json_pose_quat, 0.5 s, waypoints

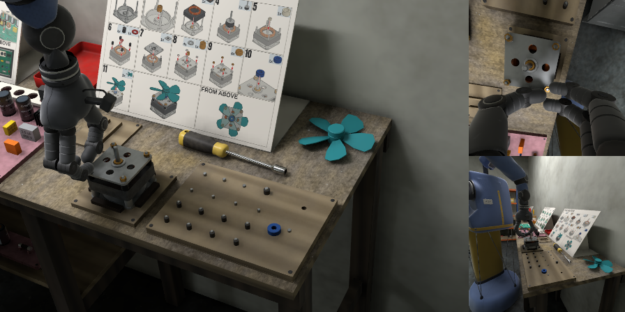R 555 0 63, -1 -1 -100, -44 -90 1, 0, tips 0 -12 159, 15 13 161, -15 5 157. Camera 787 -917 766, 2 79 -62, 99 -9 -7
{"arm": {"position": [0.555, 0.000, 0.063], "rotation": [0.004, 0.974, -0.226, -0.003], "gripper": 0.000, "thumb": [0.000, -0.012, 0.159], "index": [0.015, 0.013, 0.161], "middle": [-0.015, 0.005, 0.157]}}

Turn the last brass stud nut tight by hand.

{"arm": {"position": [0.557, 0.002, 0.063], "rotation": [0.004, 0.902, -0.433, -0.004], "thumb": [0.000, -0.013, 0.159], "index": [0.015, 0.014, 0.161]}}
